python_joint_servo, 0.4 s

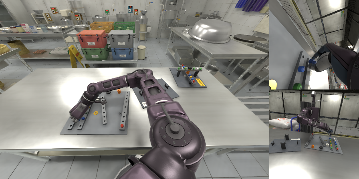R joints 74 50 -90 96 126 -41 -99, 501 -69 59, 40 33 -86, -38 91 17, 6, tips 13 25 104, 13 52 105, 5 36 61, -8 34 53, -18 33 48. Torso joints 606. Base. Head -52 44. Camera 102 -67 531, 44 -57 -70, -79 -61 0
arm.servo_j([1.292, 0.867, -1.568, 1.672, 2.194, -0.718, -1.731])
arm.gripper.move(0.006)
arm.move_thumb(0.013, 0.025, 0.104)
arm.move_index(0.013, 0.052, 0.105)
arm.move_middle(0.005, 0.036, 0.061)
arm.move_ring(-0.008, 0.034, 0.053)
arm.move_little(-0.018, 0.033, 0.048)
torso.move(0.606)
base.move(0.000, 0.000, 0.000)
head.move(-0.909, 0.770)

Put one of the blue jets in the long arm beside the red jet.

arm.servo_j([1.285, 0.947, -1.568, 1.649, 2.310, -0.758, -1.578])
arm.gripper.move(0.003)
arm.move_thumb(0.013, 0.028, 0.104)
arm.move_index(0.013, 0.049, 0.105)
arm.move_middle(0.005, 0.036, 0.060)
base.move(0.000, 0.000, 0.001)
